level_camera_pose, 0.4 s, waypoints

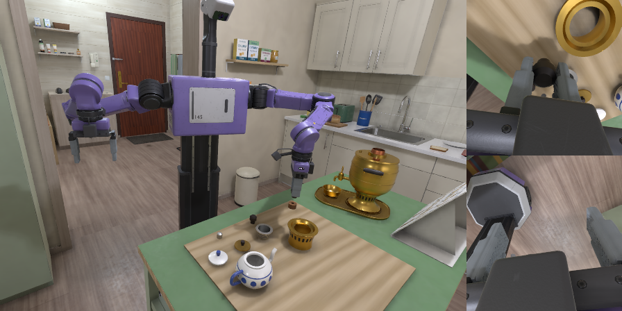R -419 294 730, 0 100 0, -94 0 -34, 94. L 251 404 788, 0 100 -1, -15 -1 -99, 27. Base. Camera 578, 2 34 94, 100 -6 0
R395574433500600500406500466094 L563601447500600499485499401027 B500500500

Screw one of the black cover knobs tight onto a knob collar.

L599583457500600500531500405000
